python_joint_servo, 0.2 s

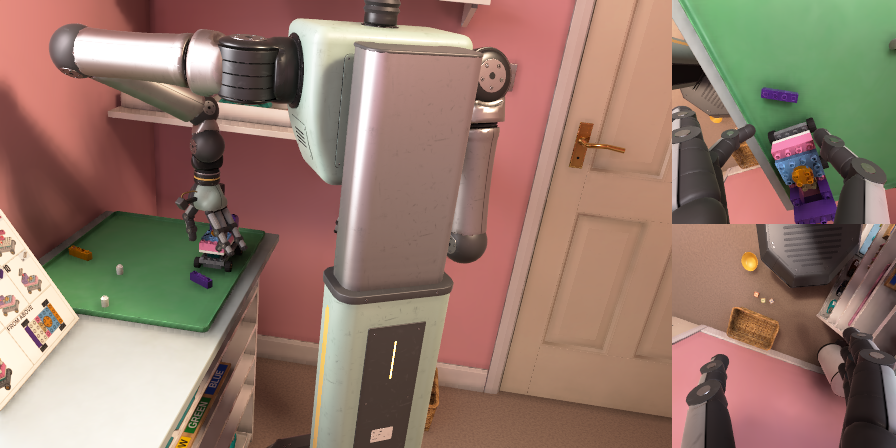R joints -13 3 -14 128 -1 -114 -74, 348 -157 93, 0 0 -100, 0 100 0, 126, tips 0 -75 145, 23 74 147, 0 74 147, -23 74 147. L joints 92 59 -126 134 -65 -21 18, 314 274 108, -2 2 -100, 79 61 -1, 68, tips 0 44 145, 23 -98 133, 0 -41 146, -23 -98 133. Torso joints 756. Base. Camera -959 452 716, 85 -34 -39, -33 -94 9
right.servo_j([-0.236, 0.049, -0.253, 2.239, -0.026, -1.998, -1.290])
right.gripper.move(0.126)
right.move_thumb(0.000, -0.075, 0.145)
right.move_index(0.023, 0.074, 0.147)
right.move_middle(0.000, 0.074, 0.147)
right.move_ring(-0.023, 0.074, 0.147)
left.servo_j([1.614, 1.025, -2.191, 2.337, -1.137, -0.361, 0.310])
left.gripper.move(0.068)
left.move_thumb(0.000, 0.044, 0.145)
left.move_index(0.023, -0.098, 0.133)
left.move_middle(0.000, -0.041, 0.146)
left.move_ring(-0.023, -0.098, 0.133)
torso.move(0.756)
base.move(0.000, 0.000, 0.000)

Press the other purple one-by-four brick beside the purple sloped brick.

right.servo_j([-0.235, 0.050, -0.252, 2.239, -0.026, -1.999, -1.291])
left.servo_j([1.449, 1.098, -2.163, 2.300, -1.050, -0.491, 0.107])
left.gripper.move(0.073)
left.move_thumb(0.000, 0.047, 0.145)
left.move_index(0.023, -0.102, 0.129)
left.move_middle(0.000, -0.045, 0.146)
left.move_ring(-0.023, -0.101, 0.130)
